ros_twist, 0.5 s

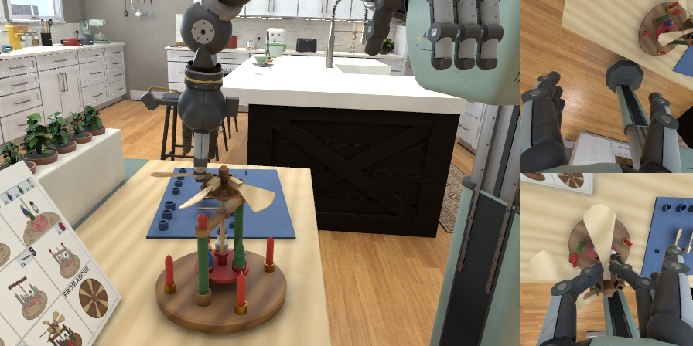R 593 0 253, 4 -13 -99, -13 -98 12, 5, tips 0 -13 144, 23 89 140, 0 10 146, -23 78 145. L 418 301 478, 0 0 -100, 0 -100 0, 126, tips 0 76 145, 23 -74 147, 0 -74 147, -23 -74 147. Base. Camera 683 680 493, -26 -90 -34, -96 27 3

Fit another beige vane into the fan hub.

right_twist: {linear: {x: 0.001, y: 0.000, z: -0.008}, angular: {x: 0.00, y: -0.01, z: 0.00}}
right_gripper: {position: 0.006}
right_thumb: {thumb_x: 0.000, thumb_y: -0.058, thumb_z: 0.032}
right_index: {index_x: 0.000, index_y: 0.000, index_z: 0.000}
right_middle: {middle_x: 0.000, middle_y: 0.085, middle_z: 0.062}
right_ring: {ring_x: 0.000, ring_y: 0.000, ring_z: 0.000}
left_twist: {linear: {x: 0.000, y: 0.000, z: 0.000}, angular: {x: 0.00, y: 0.00, z: 0.00}}
left_gripper: {position: 0.126}
left_thumb: {thumb_x: 0.000, thumb_y: 0.000, thumb_z: 0.000}
left_index: {index_x: 0.000, index_y: 0.000, index_z: 0.000}
left_middle: {middle_x: 0.000, middle_y: 0.000, middle_z: 0.000}
left_ring: {ring_x: 0.000, ring_y: 0.000, ring_z: 0.000}
cmd_vel: {linear: {x: 0.000, y: 0.000}, angular: {z: 0.000}}
